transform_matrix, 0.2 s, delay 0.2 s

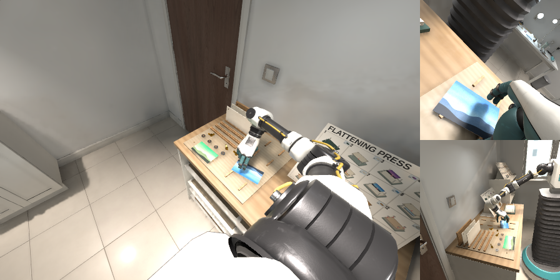R 295 -498 64, 0 0 -100, -22 98 0, 73, tips 14 3 124, 24 90 126, 6 90 125, -10 40 66, -21 39 59. Base. Head -40 46. Camera 54 -58 707, 53 -44 -72, -64 -77 0
matrix: -0.976 -0.217 -0.004 0.295 -0.217 0.976 0.000 -0.498 0.004 0.001 -1.000 0.064; gripper: 0.073; thumb: 0.014 0.003 0.124; index: 0.024 0.090 0.126; middle: 0.006 0.090 0.125; ring: -0.010 0.040 0.066; little: -0.021 0.039 0.059
base: 0.000 0.000 0.000
head: -0.698 0.804

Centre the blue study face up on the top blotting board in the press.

matrix: -0.969 -0.247 0.005 0.272 -0.247 0.969 0.000 -0.486 -0.005 -0.002 -1.000 0.042; gripper: 0.072; thumb: 0.015 0.003 0.124; index: 0.023 0.090 0.126; little: -0.021 0.039 0.058
